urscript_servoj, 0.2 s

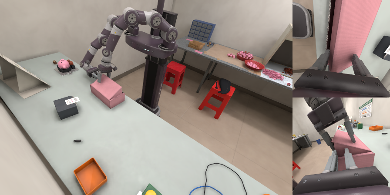R joints 20 93 37 15 -107 -96 -146, 483 -119 97, 4 100 -8, 100 -5 -1, 24. L joints -33 58 17 78 -27 17 -34, 494 -62 109, 25 -1 -97, 97 -4 25, 70. Torso joints 833. Base. Camera 1021 692 739, -64 -41 -66, -62 78 12
servoj([0.3527, 1.6264, 0.6440, 0.2651, -1.8718, -1.6767, -2.5519]) # right
rq_move(189) # right
servoj([-0.5803, 1.0056, 0.2974, 1.3587, -0.4642, 0.2895, -0.6019]) # left
rq_move(65) # left
set_torso([0.833])
set_base([0.000, 0.000, 0.0000])

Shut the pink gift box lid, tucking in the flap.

servoj([0.3982, 1.5686, 0.6747, 0.2814, -1.9144, -1.6980, -2.5481]) # right
servoj([-0.5779, 1.0329, 0.2633, 1.3612, -0.3662, 0.3207, -0.6996]) # left
rq_move(54) # left
set_base([0.000, 0.000, -0.0001])
